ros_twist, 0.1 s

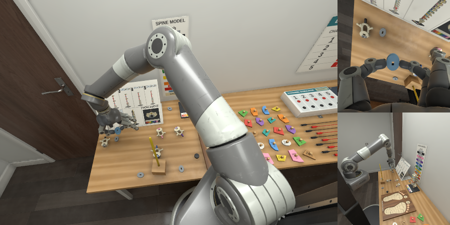R 680 22 154, -1 -2 -100, -43 -90 2, 29, tips 0 -29 158, 30 101 174, 0 23 160, -30 97 175. Base. Camera 122 156 858, 46 -44 -77, -76 -64 -8

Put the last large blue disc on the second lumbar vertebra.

twist: {linear: {x: -0.034, y: -0.105, z: 0.092}, angular: {x: 0.00, y: 0.00, z: -0.22}}
gripper: {position: 0.015}
thumb: {thumb_x: 0.000, thumb_y: 0.000, thumb_z: 0.000}
index: {index_x: 0.000, index_y: 0.000, index_z: 0.000}
middle: {middle_x: 0.000, middle_y: 0.000, middle_z: 0.000}
ring: {ring_x: 0.000, ring_y: 0.000, ring_z: 0.000}
cmd_vel: {linear: {x: 0.000, y: 0.000}, angular: {z: 0.00}}
